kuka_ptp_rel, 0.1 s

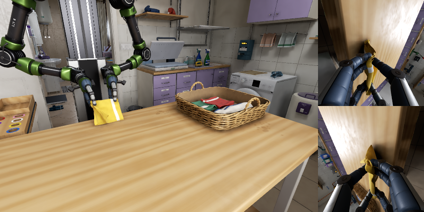R joints -64 -36 114 -91 -58 -74, 346 -65 971, 69 14 -71, -72 0 -69, 0, tips 0 -8 146, 12 6 147, -12 8 148. L joints -68 -33 113 -89 -61 -76, 345 42 972, 69 -14 -71, 72 0 70, 0, tips 0 8 146, 12 -7 148, -12 -7 148. Torso joints 773. Base. Camera 1187 -195 1263, -79 49 -36, 53 85 0

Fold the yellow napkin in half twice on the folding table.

R: PTP_REL {A1 0.60, A2 0.08, A3 0.17, A4 0.05, A5 0.59, A6 -0.29}
R: SET_thumb({thumb_x 0.0, thumb_y -15.0, thumb_z 4.0})
R: SET_index({index_x 0.0, index_y 12.0, index_z 3.0})
R: SET_middle({middle_x 0.0, middle_y 12.0, middle_z 2.0})
